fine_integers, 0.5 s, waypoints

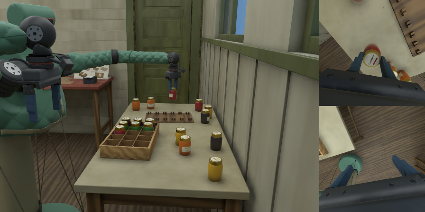R 484 -623 315, 0 0 -100, 0 -100 0, 110. L 729 594 147, 0 -1 -100, -63 -78 0, 46. Base. Camera 894 -1302 526, -13 96 -26, 99 14 0
48377,-62348,31489,-31412,-13,37,11000,72945,59410,14682,29566,-10431,101,4572,0,0,0

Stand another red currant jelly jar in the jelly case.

48438,-62437,31416,-31403,-16,23,11000,70923,48450,17861,29550,-10433,47,3578,-1,2,0
